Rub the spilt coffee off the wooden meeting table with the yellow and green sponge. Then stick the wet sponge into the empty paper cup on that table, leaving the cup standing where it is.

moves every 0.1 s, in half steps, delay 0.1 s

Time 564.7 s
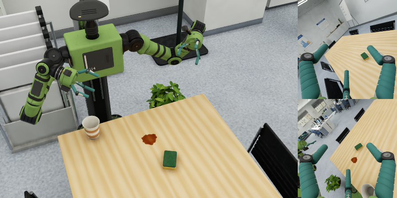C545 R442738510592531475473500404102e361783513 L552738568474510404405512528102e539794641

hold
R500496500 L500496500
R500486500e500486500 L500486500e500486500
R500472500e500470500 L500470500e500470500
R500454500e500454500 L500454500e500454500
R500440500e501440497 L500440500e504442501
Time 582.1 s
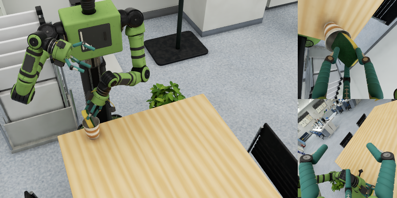C545 R442703510592531475473500404102e361748513 L427801528451585479496474404048e490786591

hold
L498510501
L501504502
L501500502
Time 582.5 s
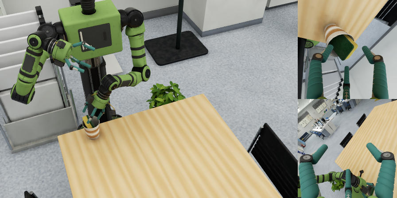C545 R442703510592531475473500404102e361748513 L427805528451585479496473404081e491786593

L500488500499500503500
L497474499497500505500
L487456493495500512500
L478442490493500517500
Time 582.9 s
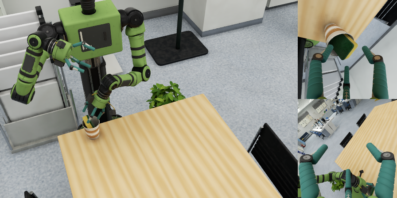C545 R442703510592531475473500404102e361748513 L427804528451584478496473404081e491786593

L463442482490500522500
L451452478491500524500
L449468476490500522500
L456482478493500519500
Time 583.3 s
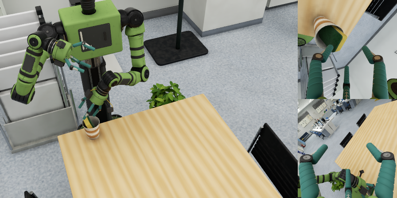C545 R442703510592531475473500404102e361748513 L422796526442578475499468405081e489786591

L471492486
hold
hold
L500500500498500501500
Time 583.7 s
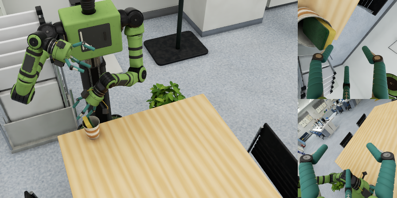C545 R442703510592531475473500404102e361748513 L416793523436572473501466406081e485786591

hold
hold
hold
L500510500
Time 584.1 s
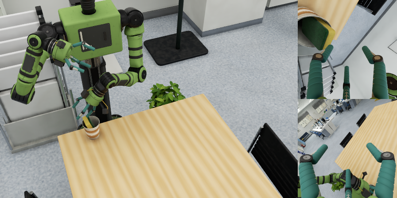C545 R442703510592531475473500404102e361748513 L416793523436572472502465406081e485786591

L501520502
L503532503
L505538503
L506542505
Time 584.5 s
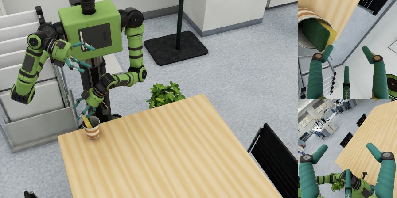C545 R442703510592531475473500404102e361748513 L416796523436572472502465406081e486787592

L508540504
L508536504
L507530502
hold
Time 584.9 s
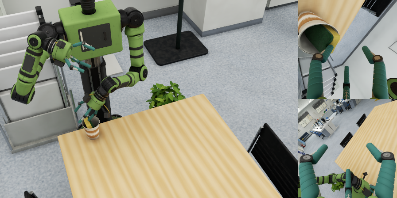C545 R442703510592531475473500404102e361748513 L418802524436572472502465406081e487788595

hold
L500504500
hold
hold
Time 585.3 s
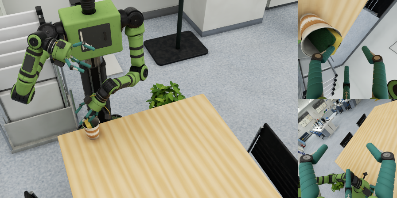C545 R442703510592531475473500404102e361748513 L418804524436572472501465406080e488788596

L508480504
L519456509
L541424519501500497500
L563404527503500495514
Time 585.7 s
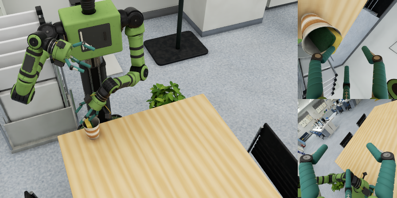C545 R442703510592531475473500404102e361748513 L420800525436572472502465406081e489788596

L584396535504500492500
L594400540503500491518e564478472
L587418538503500491500e578470469
L571438532504500492500e579466471
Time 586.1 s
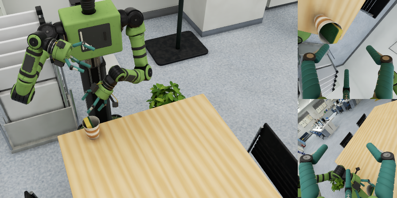C545 R442703510592531475474500404102e361748513 L431786529439574473501466406102e495786593

L546462519e559474480
hold
hold
hold
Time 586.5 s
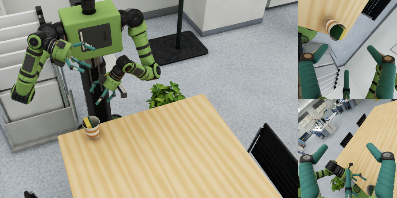C545 R442703510592531475474500404102e361748513 L440778534441576474500468405102e505782590

hold
L500500500
hold
hold
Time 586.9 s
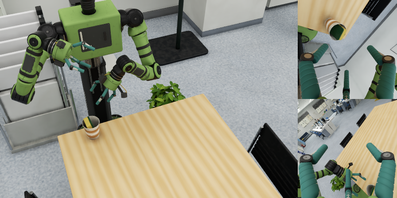C545 R442703510592531475473500404102e361748513 L440778534441576474500468405102e506781589

hold
hold
hold
hold
